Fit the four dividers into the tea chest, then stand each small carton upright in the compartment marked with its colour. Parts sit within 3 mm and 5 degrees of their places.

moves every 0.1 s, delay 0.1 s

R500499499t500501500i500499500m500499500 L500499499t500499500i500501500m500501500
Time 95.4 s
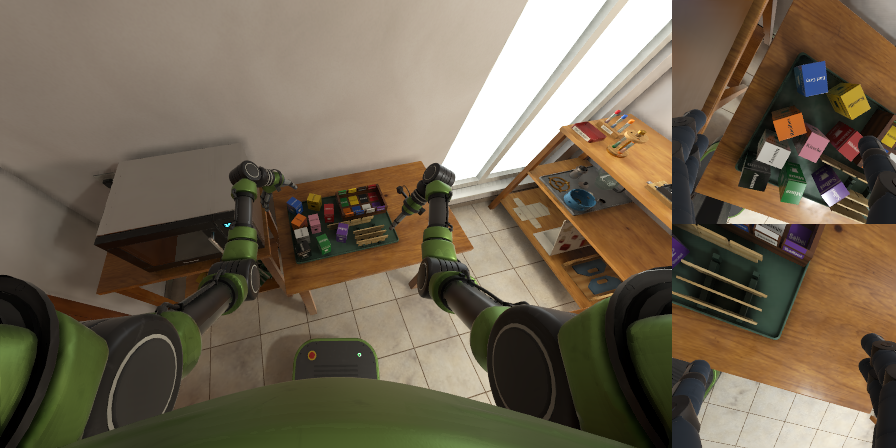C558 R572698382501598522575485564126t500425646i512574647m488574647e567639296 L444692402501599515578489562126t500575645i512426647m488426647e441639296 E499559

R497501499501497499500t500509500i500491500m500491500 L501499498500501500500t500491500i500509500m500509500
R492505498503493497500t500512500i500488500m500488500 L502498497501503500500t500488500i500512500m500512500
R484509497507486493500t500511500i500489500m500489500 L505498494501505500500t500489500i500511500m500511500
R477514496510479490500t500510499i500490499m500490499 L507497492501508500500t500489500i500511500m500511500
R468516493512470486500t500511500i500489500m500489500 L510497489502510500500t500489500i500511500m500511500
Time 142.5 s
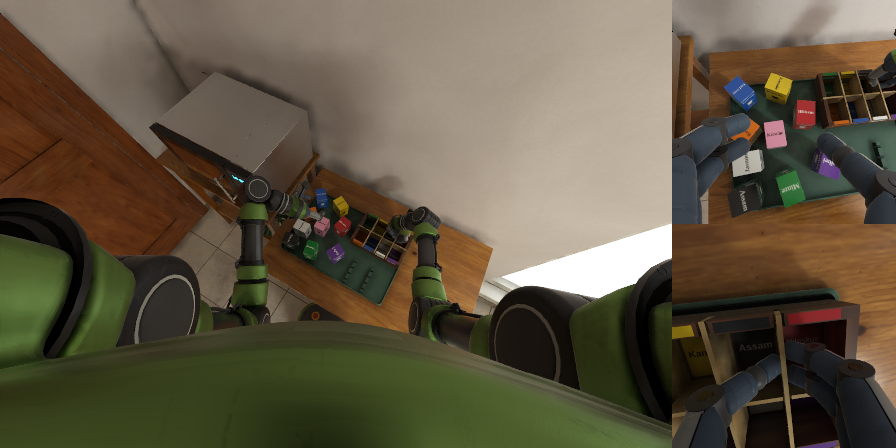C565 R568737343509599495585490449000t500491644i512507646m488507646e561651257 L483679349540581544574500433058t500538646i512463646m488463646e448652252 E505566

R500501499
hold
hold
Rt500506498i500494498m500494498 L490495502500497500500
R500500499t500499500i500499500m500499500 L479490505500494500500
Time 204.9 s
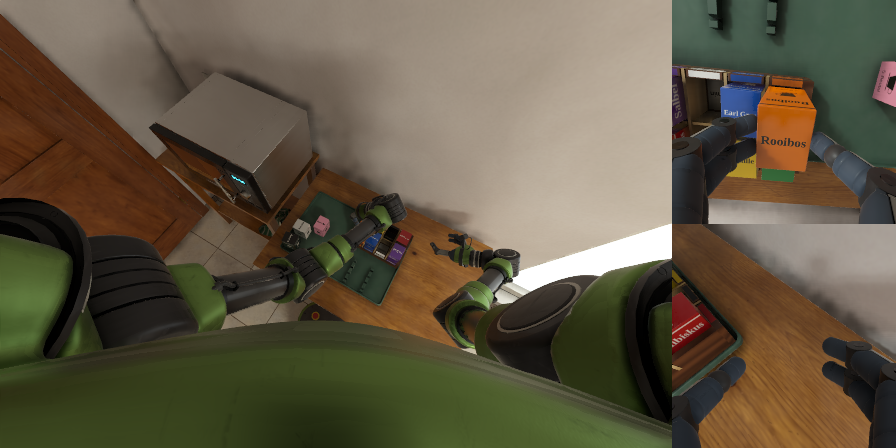C565 R611726334476569568594499533066t500458645i512541646m488541646e577649258 L530715346500600500414500551042t500530645i512471647m488471647e480642282 E505566

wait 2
L499500499501500499500
L498502499502500498500
L498504499
L498506499
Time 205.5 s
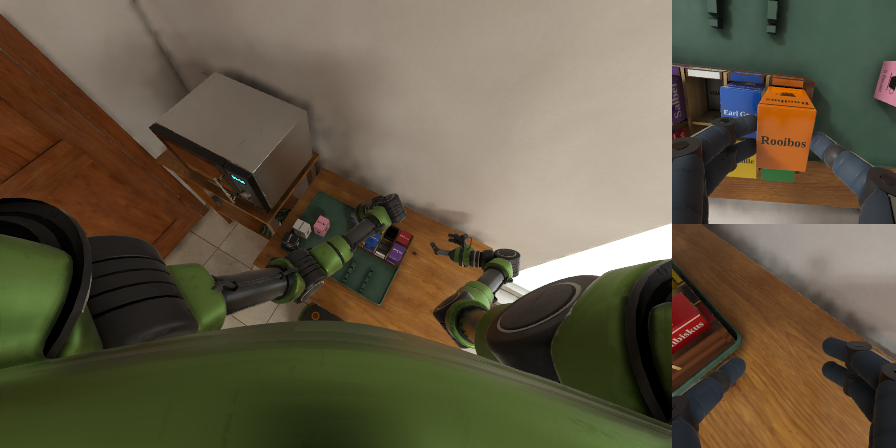C565 R611726334476569568594499533066t500458645i512541646m488541646e577649258 L530715346501600500414501550042t500530645i512471647m488471647e480642282 E505566

L499507499
L499507499
L499507499
L499507499
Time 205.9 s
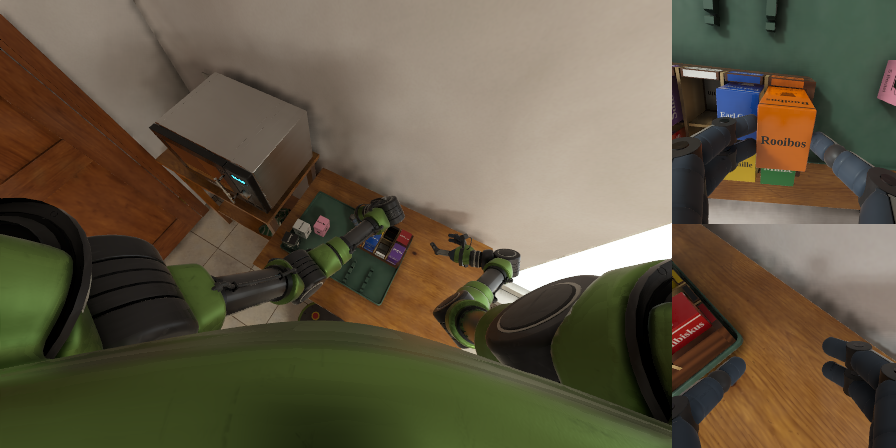C565 R611726334476569568594499533066t500458645i512541646m488541646e577649258 L530718346502600501414501551042t500530645i512471647m488471647e480642282 E505566

L499507499
L499507499
L499506500
L499507499
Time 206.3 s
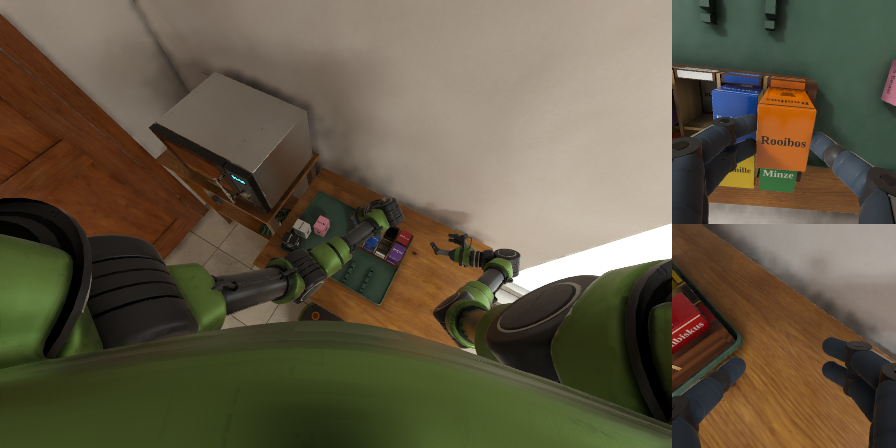C565 R611726334476569568594499533066t500458645i512541646m488541646e577649258 L530720346502600501414501551042t500530645i512471647m488471647e480642282 E505566

L499507500
L499507499
L499507499
L499507499
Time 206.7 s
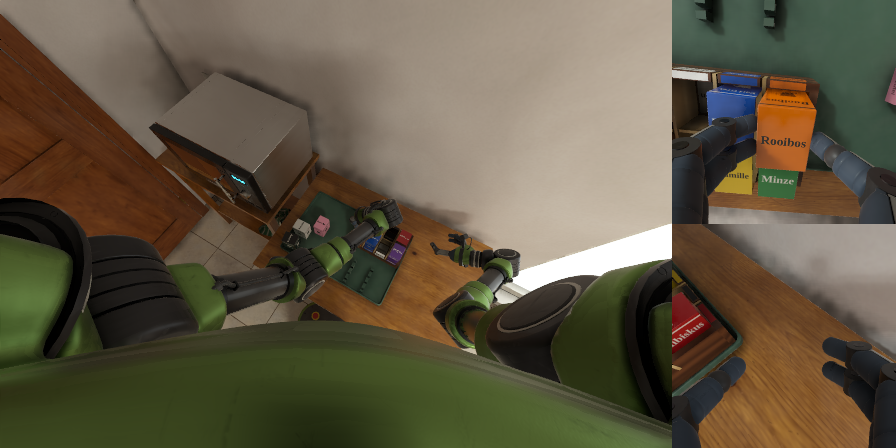C565 R611726334476569568594499533066t500458645i512541646m488541646e577649258 L530723346502600501414501551042t500530645i512471647m488471647e481642283 E505566

L499507499
hold
hold
hold
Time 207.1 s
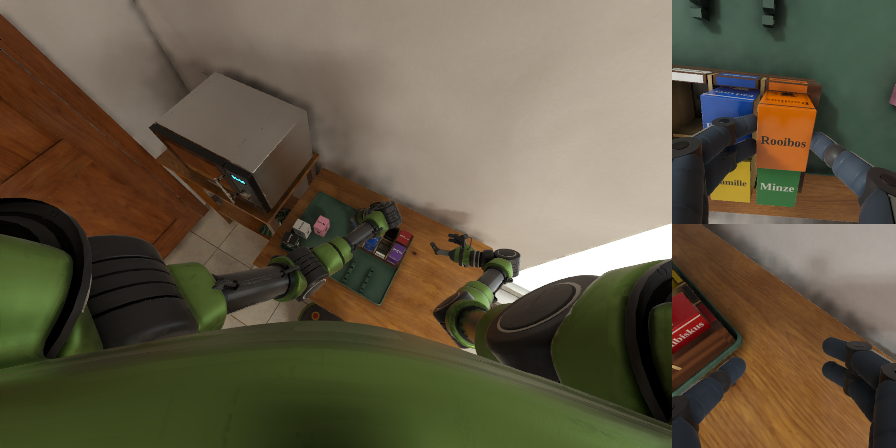C565 R611726334476569568594499533066t500458645i512541646m488541646e577649258 L530725346502600501414501551042t500530645i512471647m488471647e481641283 E505566

hold
Lt500497500i500502500m500503500
Lt500499500i500501500m500501500
L499498499t500501500i500499500m500499500
L498496499t500503500i500497500m500497500
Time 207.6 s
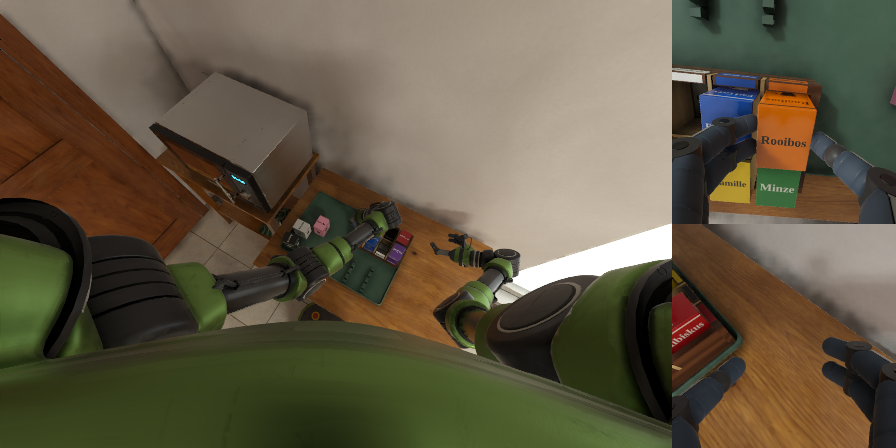C565 R611726334476569568594499533066t500458645i512541646m488541646e577649258 L530725346502600501414501551043t500530646i512470647m488470647e481641283 E505566

L492488499t500504500i500496500m500496500
L482481498501499500500t500507500i500493500m500493500
L464482497500498500500t500511500i500489500m500489500
L446488495500496500500i500490500
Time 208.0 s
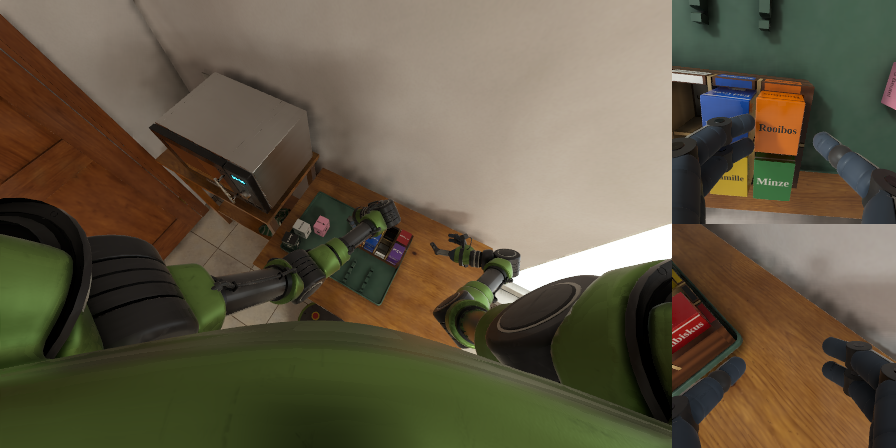C565 R611726334476569568594500533066t500458645i512541646m488541646e577649258 L527722346502600502414501550053t500536646i512465647m488465647e479642282 E505566

L433495494499495501500
L428499493500495501500t500503500
L426500493500495501500
L426500493500495501500
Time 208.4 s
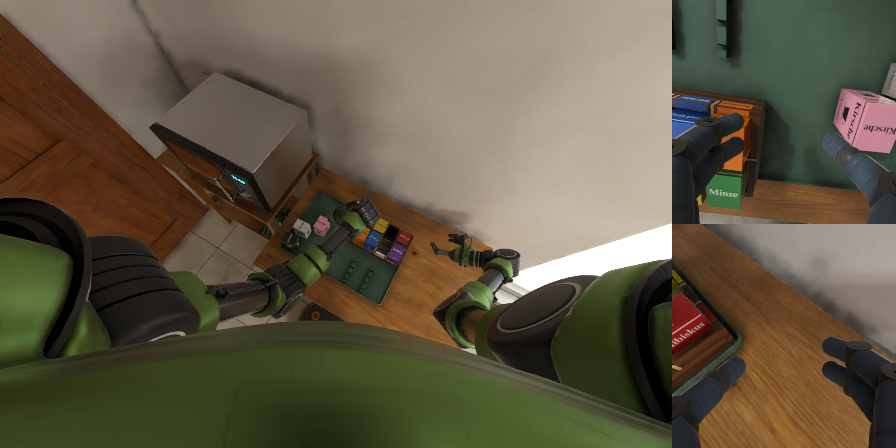C565 R611726334476569568594499533066t500458645i512541646m488541646e577649258 L508720344502600501411501546069t500543646i512457647m488458647e466648274 E505566

L426499494500495501500
L427499494500495501500
L426499494500495501500
L426500493499495501500
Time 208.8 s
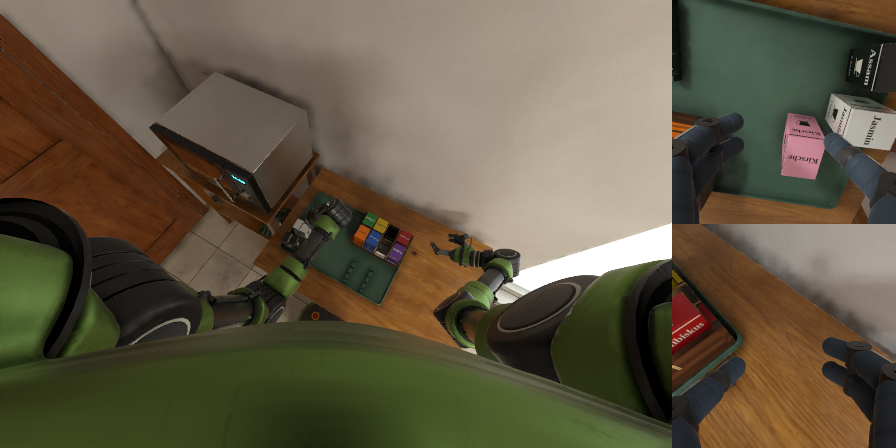C565 R611726334476569568594499533066t500458645i512541646m488541646e577649258 L485720343501600501409501541069t500544646i512457647m488458647e455651264 E505566

L426500493499494501500
L429502493500495501500
L443510494500496501500
L460517496500497501500
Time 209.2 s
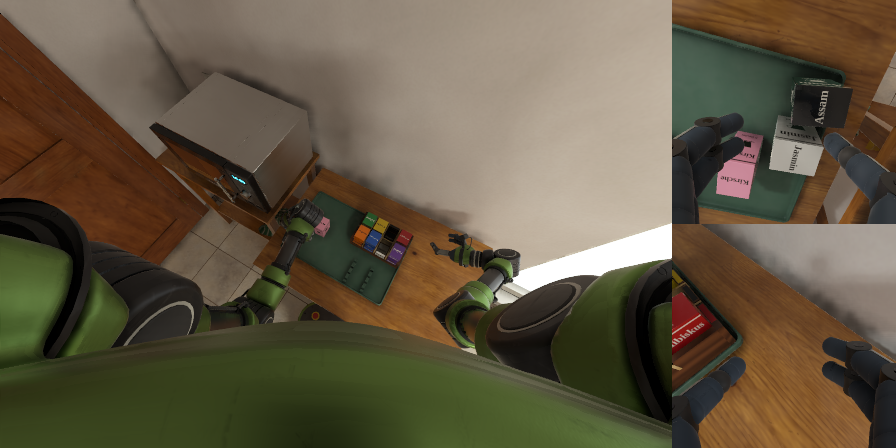C565 R612726334476569568594499533066t500458645i512541646m488541646e578649258 L462720341501600500407501536069t500544646i512457647m488458647e449652256 E505566

L478516497
hold
L496504499
hold
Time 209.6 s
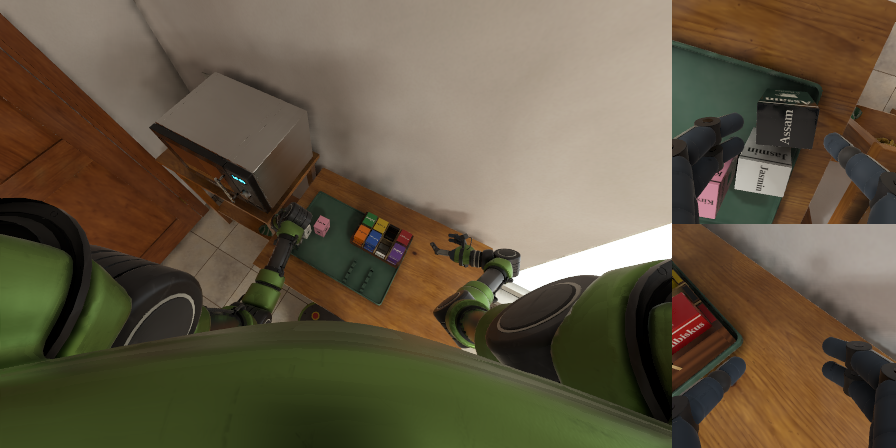C565 R612726334476569568594499533066t500458645i512541646m488541646e578649258 L454724340500600500406500534069t500544646i512457647m488458647e448652253 E505566

hold
hold
L499506499
L499512499
L499517499
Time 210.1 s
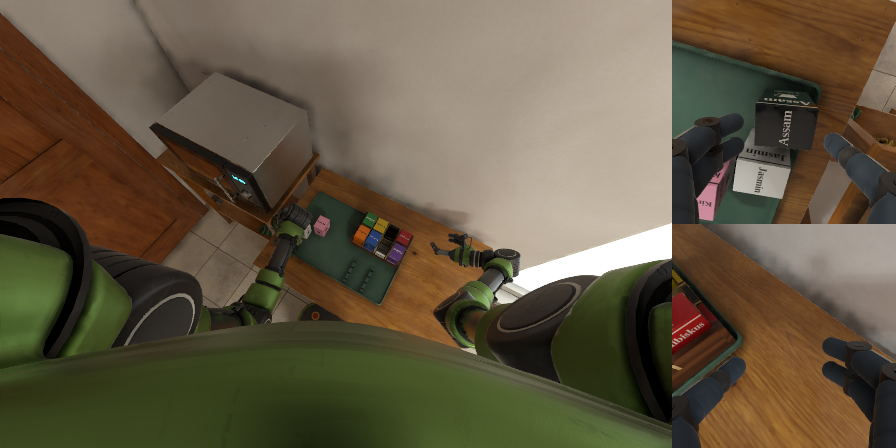C565 R612726334476569568594499533066t500458645i512541646m488541646e578649258 L454725341500600500406500534069t500544646i512457647m488458647e448652253 E505566

L499518500
L499513500
hold
hold
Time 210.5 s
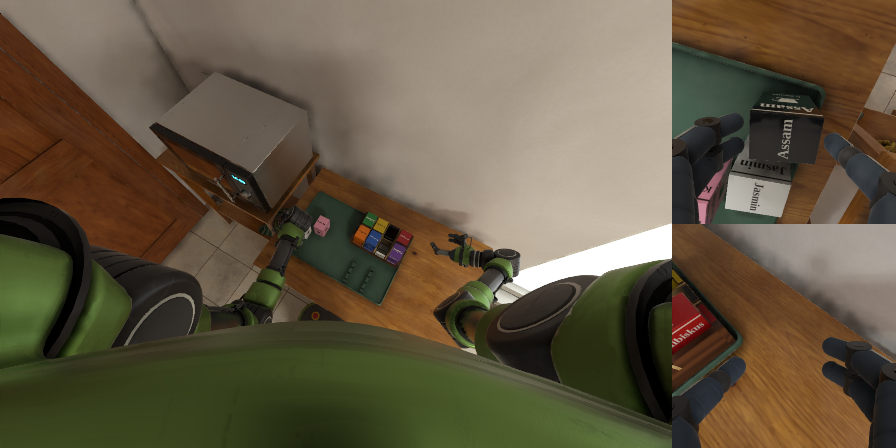C565 R612726334476569568594499533066t500458645i512541646m488541646e578649258 L454731341500600500406500534069t500544646i512457647m488458647e448652254 E505566

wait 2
Lt500495500i500505500m500505500
hold
Lt500495500i500505500
Lt500495500i500505500m500505500
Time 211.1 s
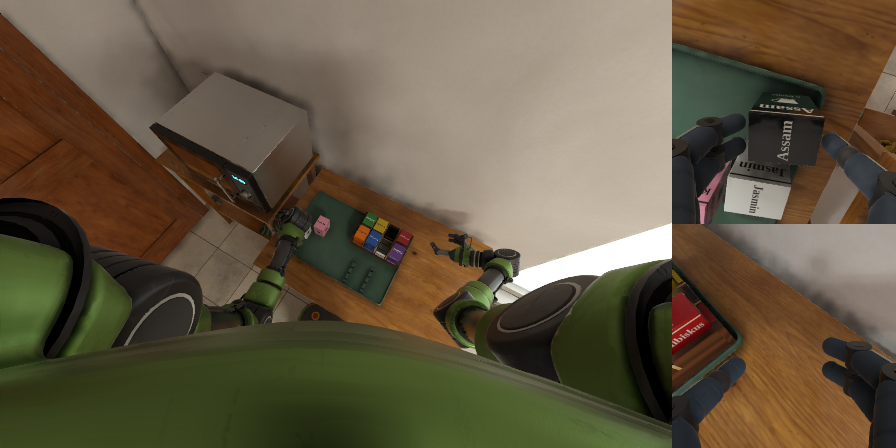C565 R612726334476569568594499533066t500458645i512541646m488541646e578649258 L454731341500600500406500534063t500541646i512460647m488460647e448652255 E505566

Lt500495500i500505500m500505500
Lt500497500i500502500m500502500
Lt500495499i500504499m500504499
hold
L499490499t500494499i500505499m500505499
L499474499t500494499
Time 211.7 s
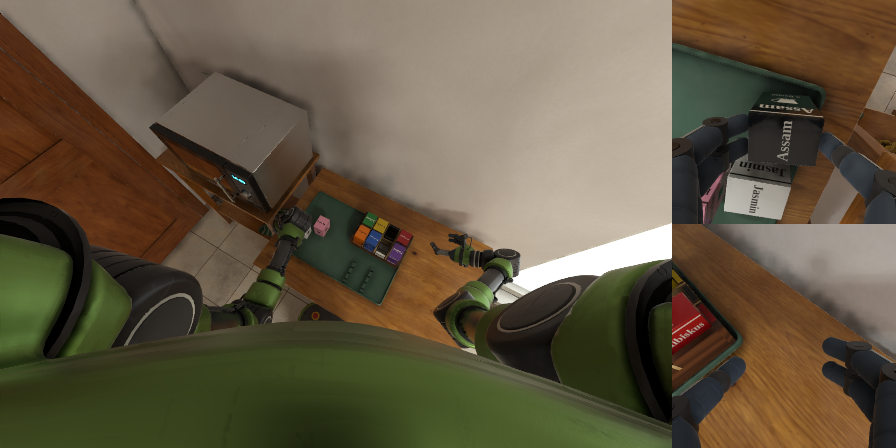C565 R612726334476569568594499533066t500458645i512541646m488541646e578649258 L454731341500600500406500534056t500537645i512464646m488464647e448652255 E505566

L499455499
L499441499
L502434499500502500500
L506432499500504500500
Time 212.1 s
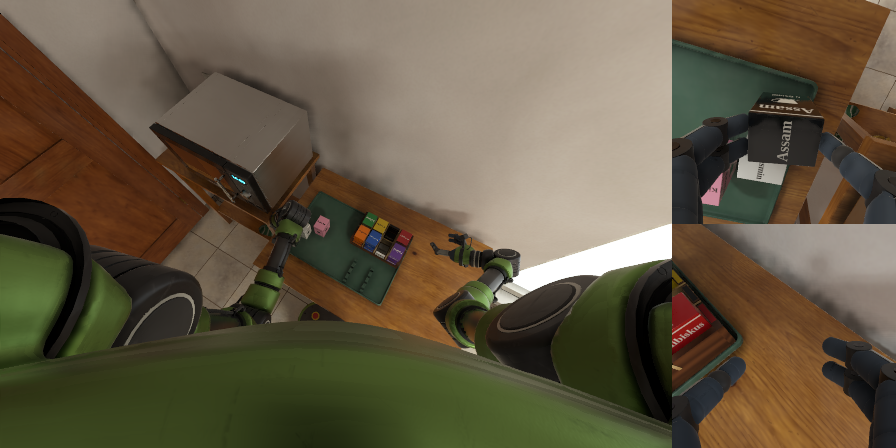C565 R612726334476569568594499533066t500458645i512541646m488541646e578649258 L454717341500600500406500534056t500537645i512464646m488464647e447652252 E505566

L520440500500509500500
L538453501500517500500
L555470503500525500500
L566484503500531500500
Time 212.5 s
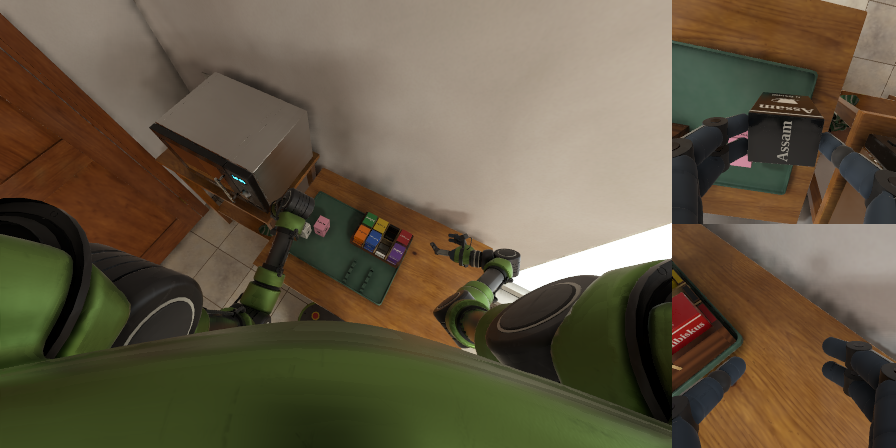C565 R612726334476569568594499533066t500458645i512541646m488541646e578649258 L461699341500600500410500544056t500537645i512464646m488464647e447652252 E505566

L571494503500534500500
L573498503500535500500
L574499503500535499500
L574500503500535499500
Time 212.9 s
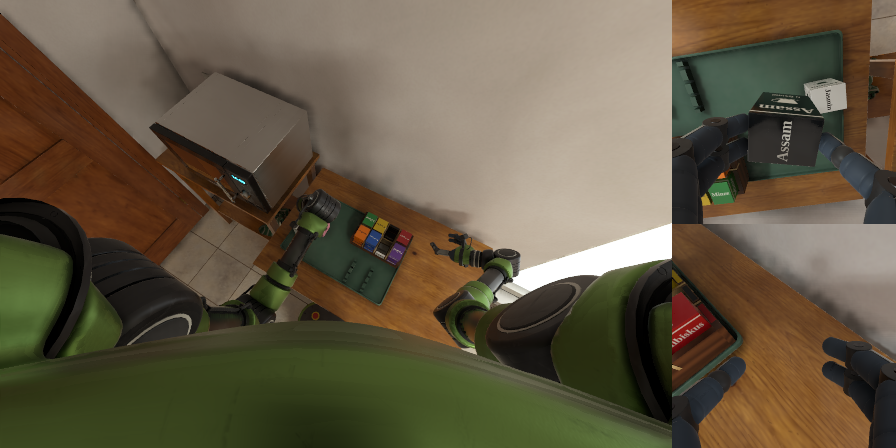C565 R611726334476569568594499533066t500458645i512541646m488541646e577649258 L483697342499600500432499573056t500537645i512464646m488464647e449652256 E505566

L574500503500535499500
L574500504500535499500
L574499504499535499500
L574499504500535499500
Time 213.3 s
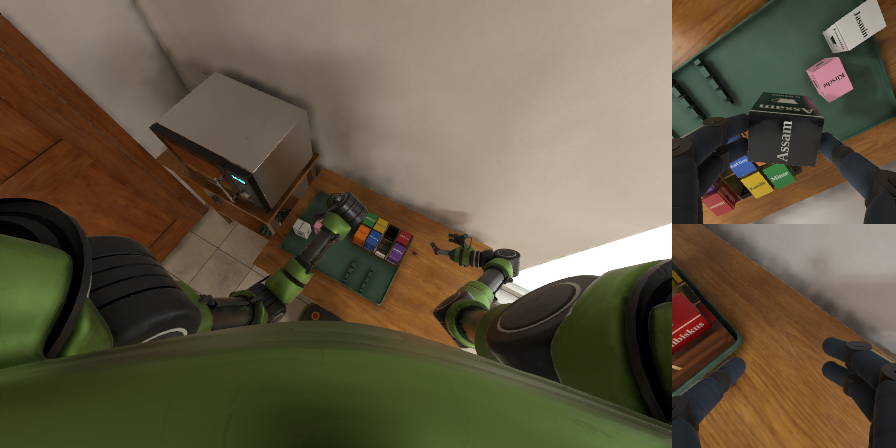C565 R611726334476569568594499533066t500458645i512541646m488541646e577649258 L507697344499600500464499593056t500537645i512464646m488464647e455652263 E505566

L574499504500535499500
L574500503500535499500
L574499503500535499500
L574499503500535499500
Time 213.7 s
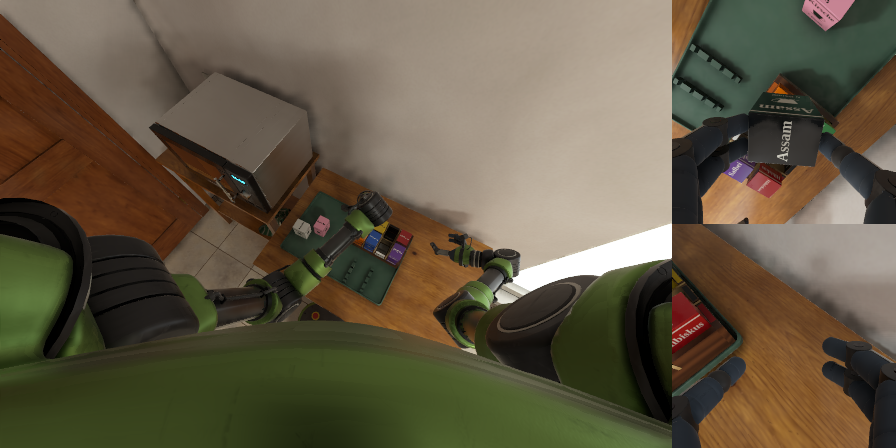C565 R611726334476569568594499533066t500458645i512541646m488541646e577649258 L530697345499600500502500600056t500537645i512464646m488464647e464649270 E505566

L572502504500534499500
L570507504500533499500
L559518503500528498500
L542532502500520498500
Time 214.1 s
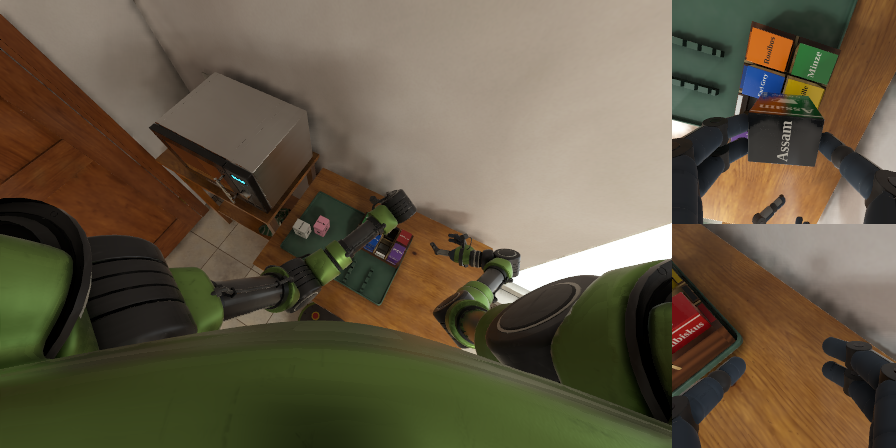C565 R611726334476569568594499533066t500458645i512541646m488541646e577649258 L553698346499600500538501593056t500537645i512464646m488464647e477645277 E505566

L524542501500512498500
L510546500
L502538500500502499500
L499524500
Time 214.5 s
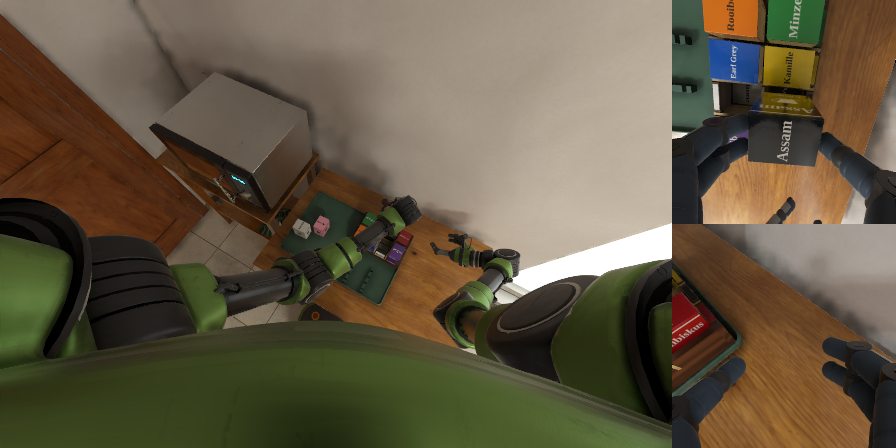C565 R611726334476569568594499533066t500458645i512541646m488541646e577649258 L562711347500600500551500586056t500537645i512464646m488464647e484641281 E505566

hold
L498503499
hold
hold
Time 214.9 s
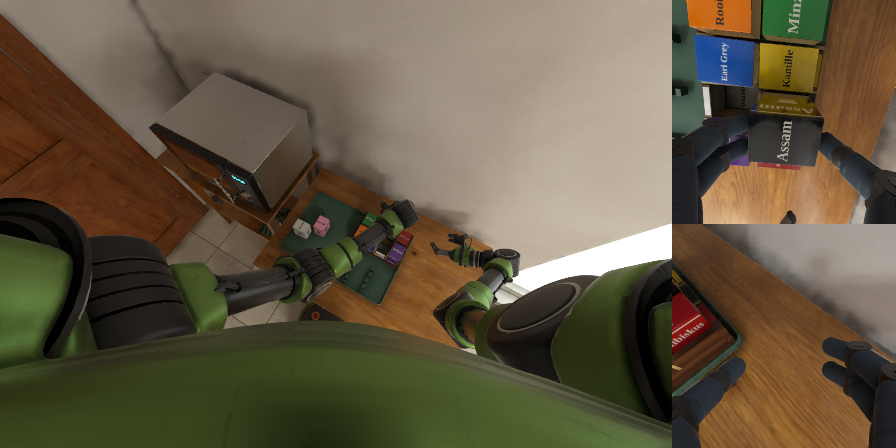C565 R611726334476569568594499533066t500458645i512541646m488541646e577649258 L562715347500600500551500586056t500537645i512464646m488464647e485640282 E505566

hold
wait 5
L499501499501500500500
L499503499
L499505499
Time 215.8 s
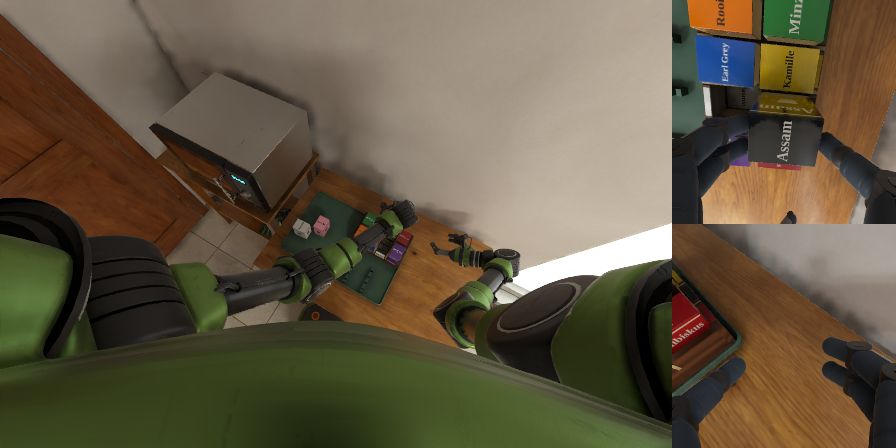C565 R611726334476569568594499533066t500458645i512541646m488541646e577649258 L562715347500600500551500586056t500537645i512464646m488464647e485640282 E505566

L499506499
L499506499
L498507499
L498507499
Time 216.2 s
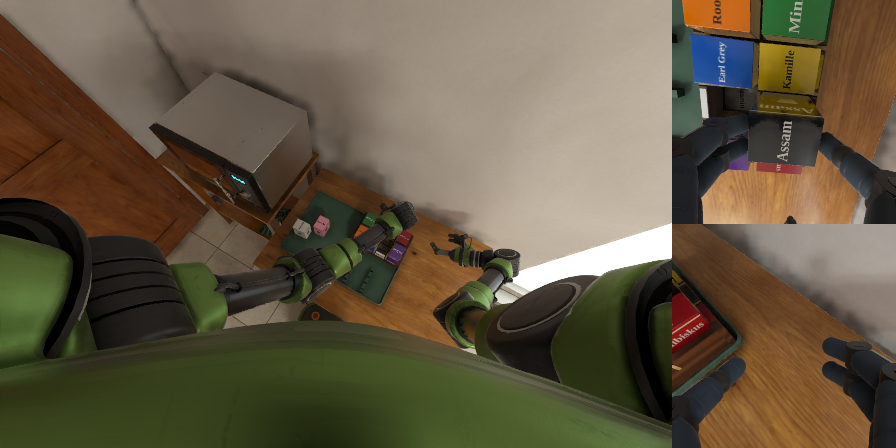C565 R611726334476569568594499533066t500458645i512541646m488541646e577649258 L562717347500600501551500586056t500537645i512464646m488464647e485640282 E505566

L499507499
L499507499
L499507499
L499507499
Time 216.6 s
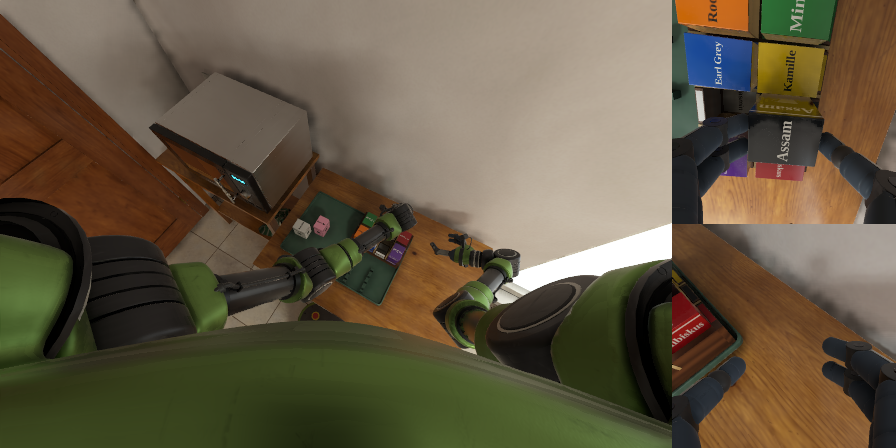C565 R611726334476569568594499533066t500458645i512541646m488541646e577649258 L562720347500600500551500586056t500537645i512464646m488464647e486640282 E505566

L499507499
L499507499
L499507499
L499507499
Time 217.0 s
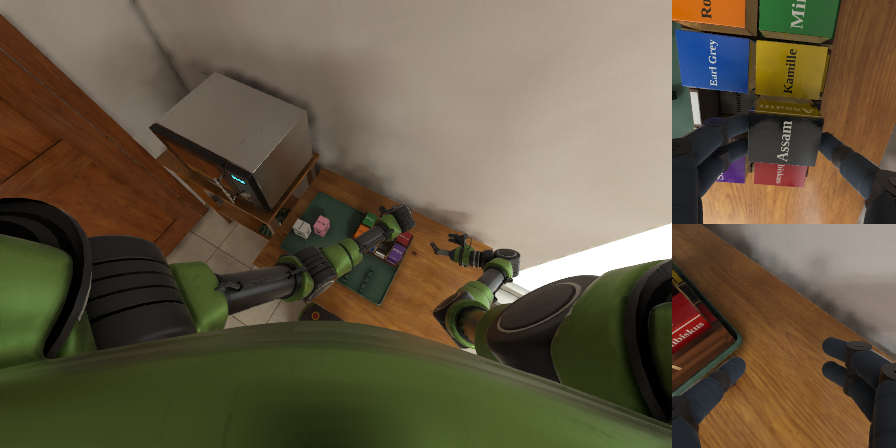C565 R611726334476569568594499533066t500458645i512541646m488541646e577649258 L562722347500600501551500586056t500537645i512464646m488464647e486639283 E505566

L499506499
L499507499
L499507499
L499507499
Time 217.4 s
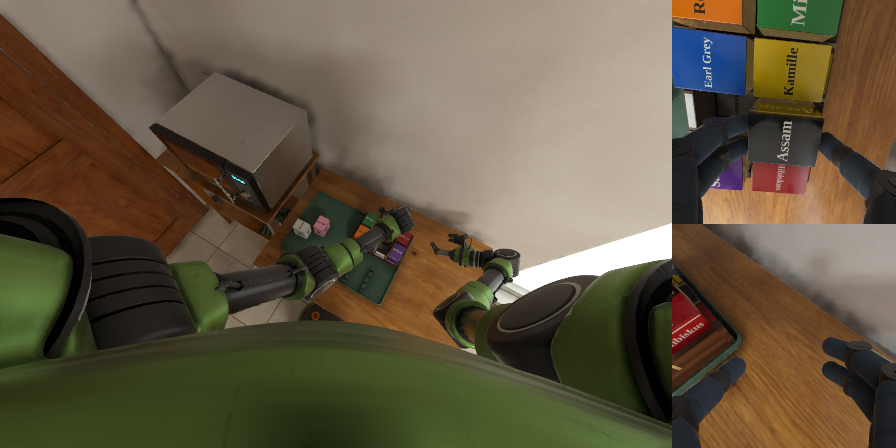C565 R611726334476569568594499533066t500458645i512541646m488541646e577649258 L562725347500600501551500586056t500537645i512464646m488464647e487638283 E505566

L499507499
L499507499
L499507499
L499506499
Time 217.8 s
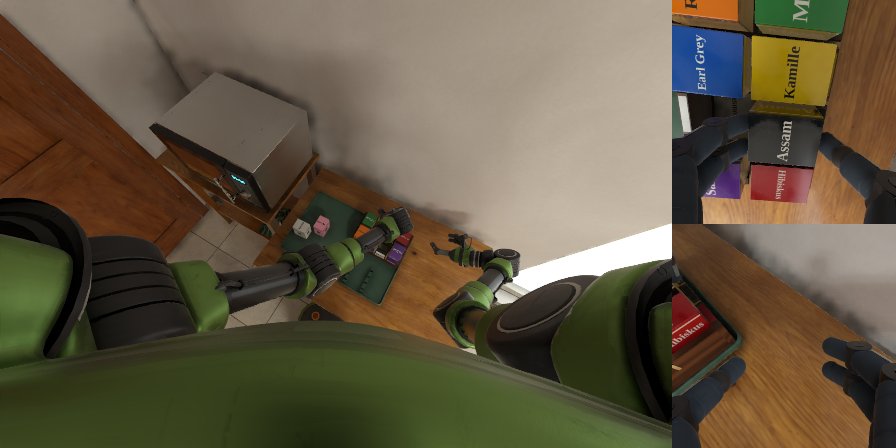C565 R611726334476569568594499533066t500458645i512541646m488541646e577649258 L562727347500600500551500586056t500537645i512464646m488464647e488638284 E505566

hold
hold
hold
hold
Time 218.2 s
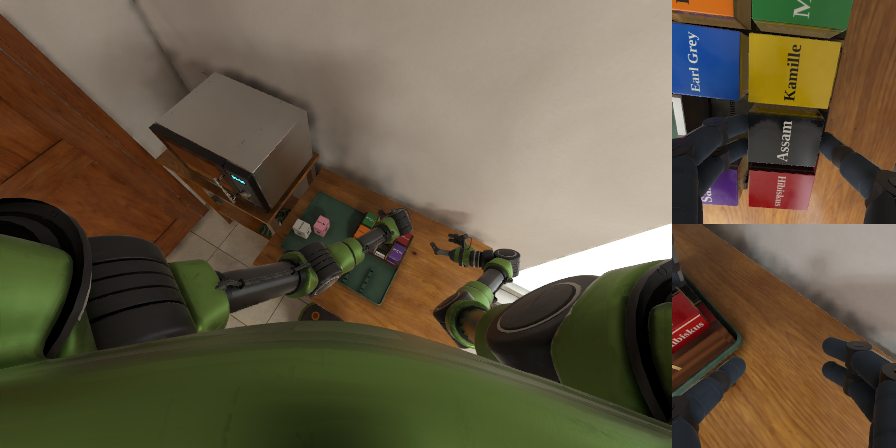C565 R611726334476569568594499533066t500458645i512541646m488541646e577649258 L562729347500600501551500586056t500537645i512464646m488464646e489637285 E505566

L499499500t500497500i500503500m500503500
L499498500t500499500i500501500m500501500
Lt500501500i500499500m500499500
L498495499t500502500i500497500m500497500
L494485499500498500500t500504500i500496500m500496500
L487476500500494500500t500504500i500496500m500496500
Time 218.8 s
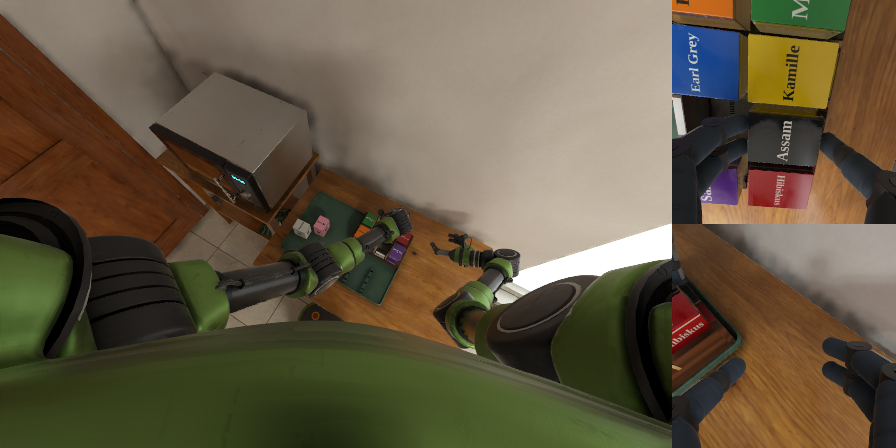C565 R611726334476569568594499533066t500458645i512541646m488541646e577649258 L562728347500600501551500586059t500539645i512462646m488462647e489637285 E505566

L469476501500486500500
L450484503500477500500
L435493503500470500500t500501500
L429497504500467500500
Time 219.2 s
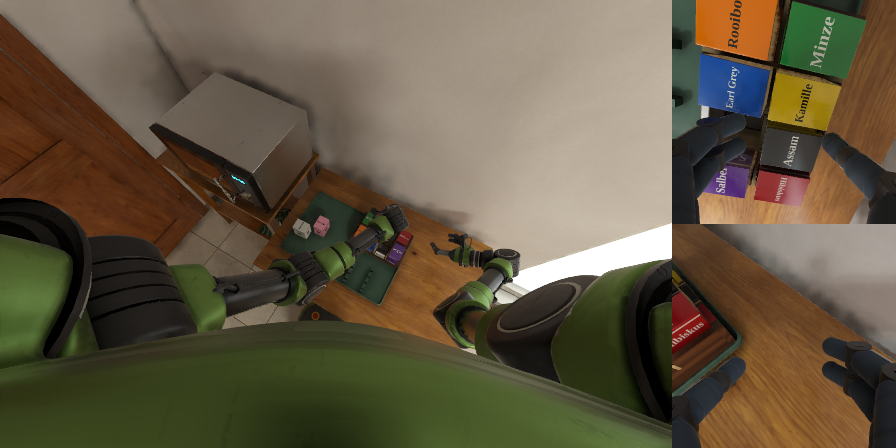C565 R611726334476569568594500533066t500458645i512541646m488541646e577649258 L552722348500600500536500593066t500542645i512459646m488459647e481642281 E505566

L428499505500466500500
L428499505500465500500
L428500505500465500500
L428500504500465501500
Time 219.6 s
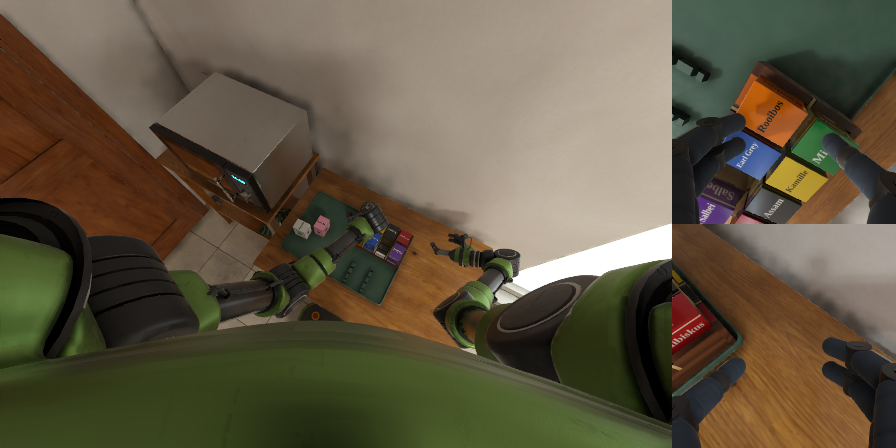C565 R611726334476569568594499533066t500458645i512541646m488541646e577649258 L530722349501600500500500600066t500542645i512459646m488459647e469648274 E505566

L428500504500466501500
L428499504500466501500
L427499505500466501500
L427499505500466501500
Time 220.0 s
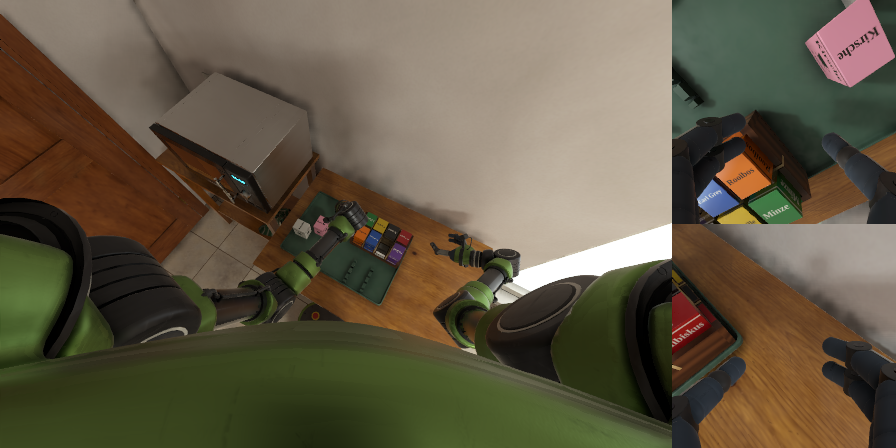C565 R611726334476569568594499533066t500458645i512541646m488541646e577649258 L507722351500600500463500593066t500542645i512459646m488459647e461650269 E505566

L427500504500466501500
L428500504500466500500
L428500504500465500500
L430500504500466501500
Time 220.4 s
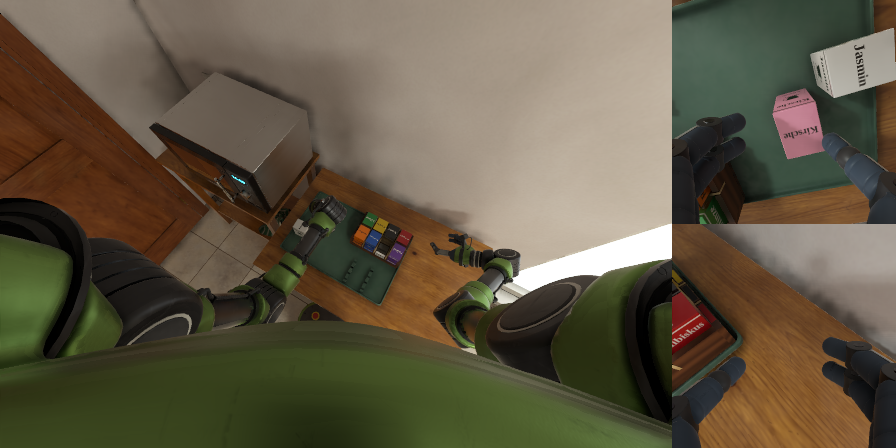C565 R611726334476569568594499533066t500458645i512541646m488541646e577649258 L485722353501600500432500573066t500542645i512459646m488459647e455651266 E505566

L440504503500471501500
L453508503500478501500
L471508501500487501500
hold
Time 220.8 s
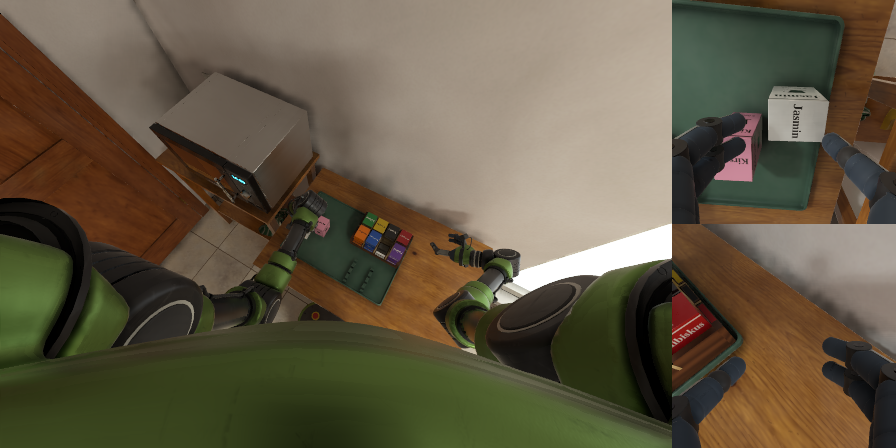C565 R612726334476569568594499533066t500458645i512541646m488541646e578649258 L467723354500600500413500549066t500542645i512459646m488459647e452651266 E505566

L494502499
hold
hold
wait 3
L500500500
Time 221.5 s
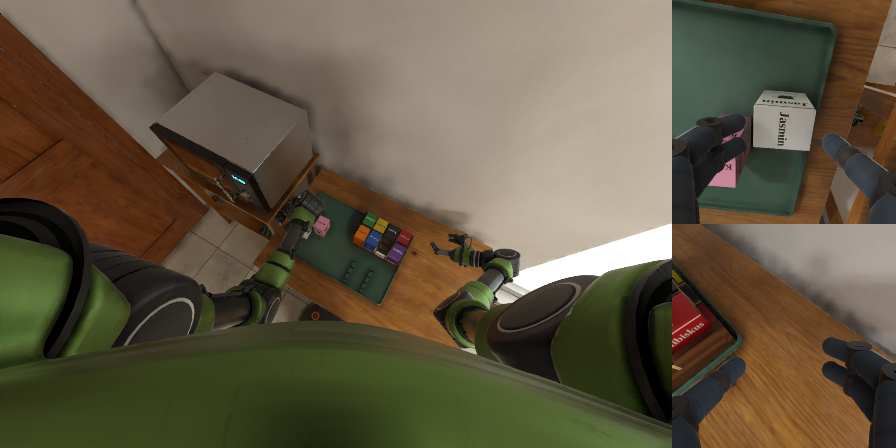C565 R612726334476569568594499533066t500458645i512541646m488541646e578649258 L464724354500600500411500546066t500542645i512459646m488459647e452651266 E505566

hold
hold
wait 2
L500505499500499500500
L500511499
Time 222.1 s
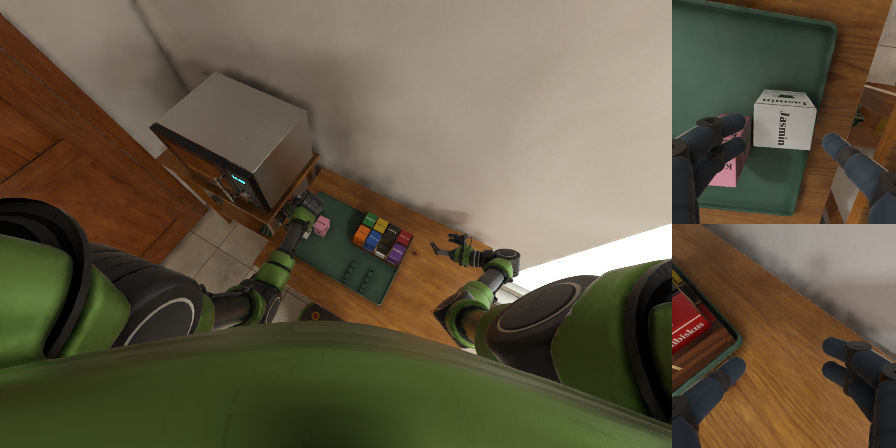C565 R612726334476569568594499533066t500458645i512541646m488541646e578649258 L465725355500600500411500546066t500542645i512459646m488459647e452651267 E505566

L500516499
L500517499
L499513499
L499507500501500499500
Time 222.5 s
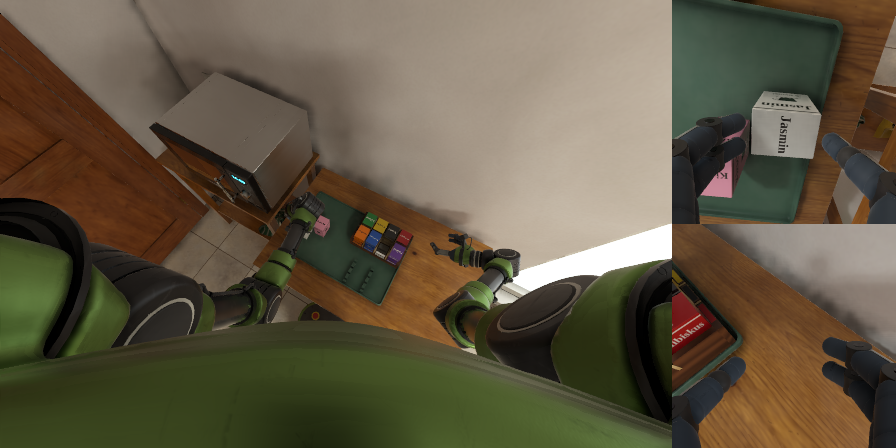C565 R612726334476569568594499533066t500458645i512541646m488541646e578649258 L465729354499600500411500545066t500542645i512459646m488459647e453651268 E505566

hold
hold
hold
Lt500496500i500504500m500504500
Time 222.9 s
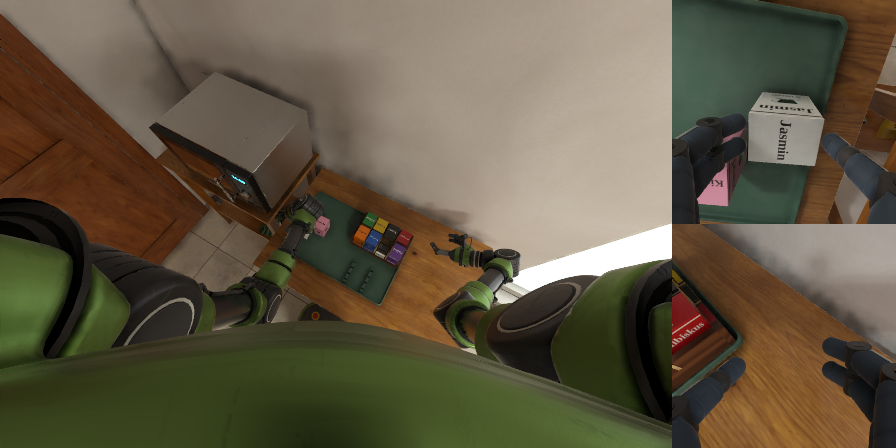C565 R612726334476569568594499533066t500458645i512541646m488541646e578649258 L465731355500600500411500545066t500542645i512459646m488459647e453651268 E505566

Lt500495500i500505500m500505500
Lt500495500i500505500m500505500
Lt500495500i500505500m500505500
Lt500498500i500502500m500502500
Lt500495499i500504499m500504499
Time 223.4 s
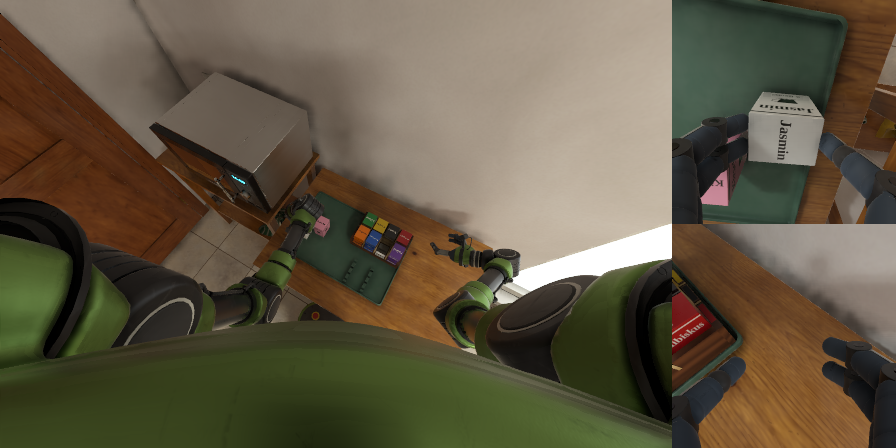C565 R612726334476569568594499533066t500458645i512541646m488541646e578649258 L465731355500600500411500545057t500538645i512463647m488463647e453651268 E505566

L500497499
L500483499t500494499i500504499m500504499
L500466499i500504500m500504500
L499449499
L499440499
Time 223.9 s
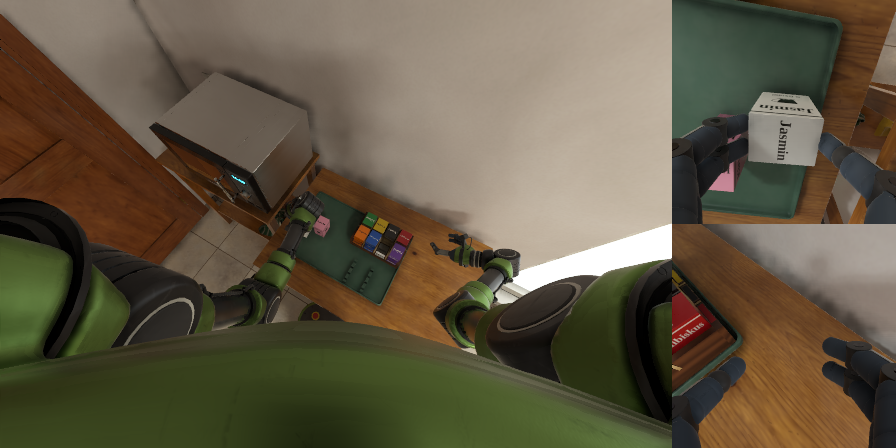C565 R612726334476569568594499533066t500458645i512541646m488541646e578649258 L465725355500600501411500545056t500537645i512464646m488464646e452651267 E505566

L502435498500502500500
L508435497500505500500
L524445493499513500500
L540459489499521500500
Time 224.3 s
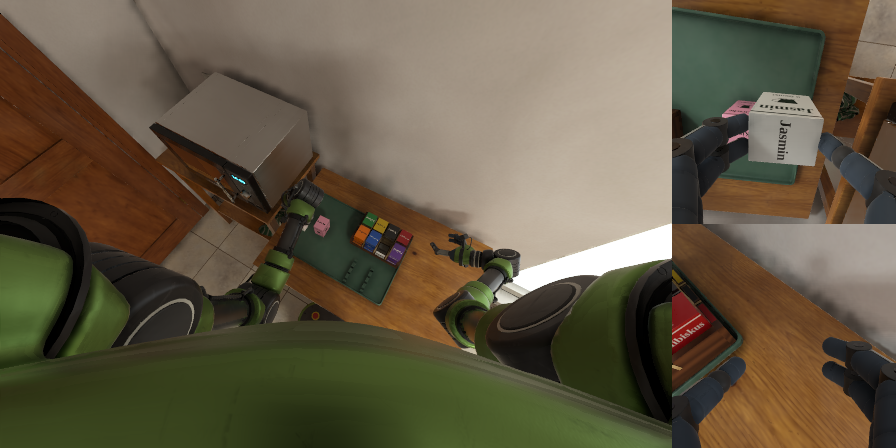C565 R612726334476569568594499533066t500458645i512541646m488541646e578649258 L466705354500600501412500548056t500537645i512464646m488464647e452652264 E505566

L555476484499529500500
L564488482500534500500
L568495481500536500500
L569498481500537500500
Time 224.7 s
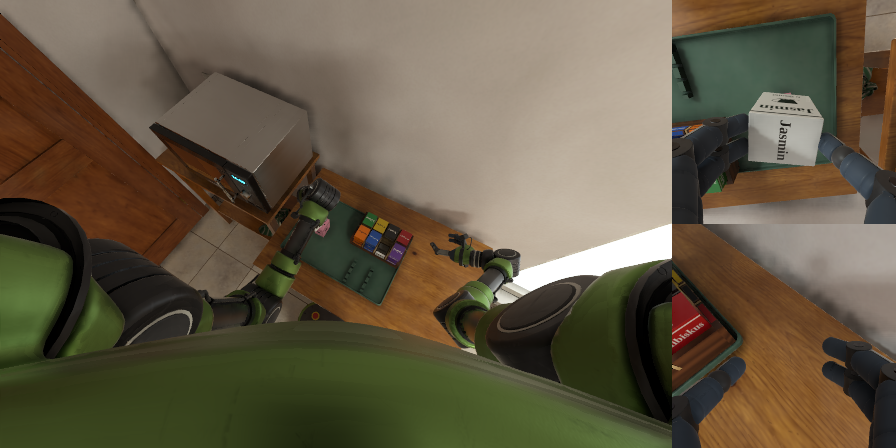C565 R612726334476569568594499533066t500458645i512541646m488541646e577649258 L483697350500600500431500572056t500537645i512464646m488464647e453652263 E505566

L569499482500537499500
L569500482500538499500
L569500482500538499500
L570500481500537499500
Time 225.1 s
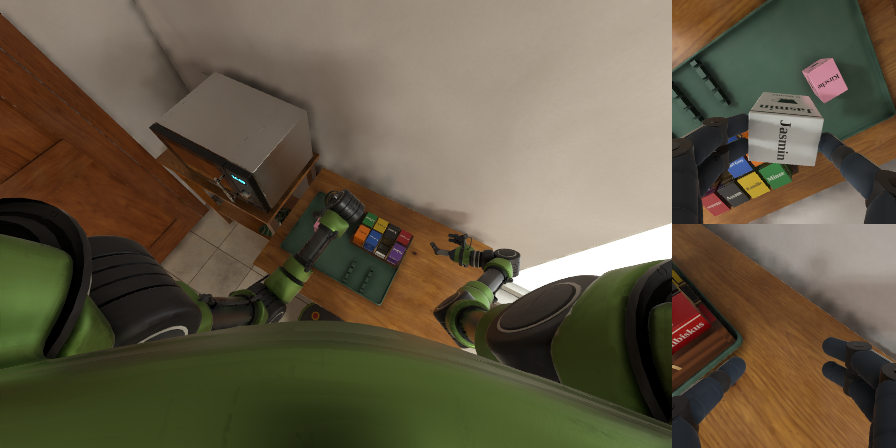C565 R611726334476569568594499533066t500458645i512541646m488541646e577649258 L505697345499600500465500594056t500537645i512464646m488464647e455651263 E505566

L570499481500537499500
L569499481500537499500
L569499482500537499500
L568500482500537499500
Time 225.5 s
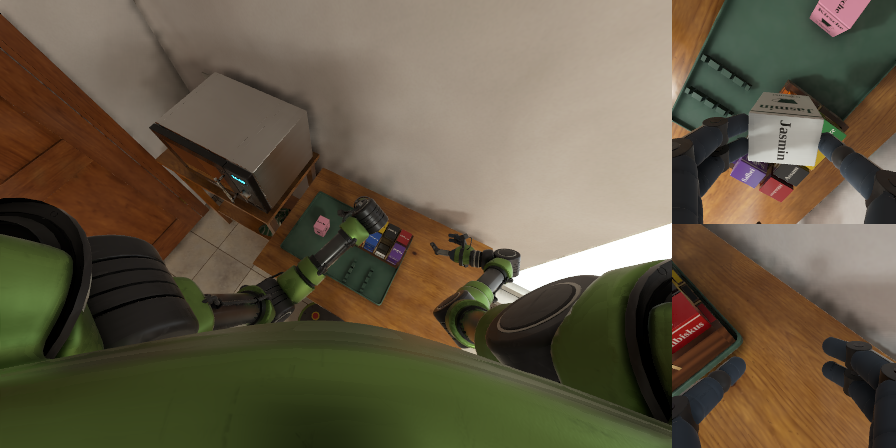C565 R611726334476569568594499533066t500458645i512541646m488541646e577649258 L527697339499600500505500600056t500537645i512464646m488464647e460651265 E505566

L566505483499535499500
L561513484499533499500
L546527487499525498500
L529539491500516498500
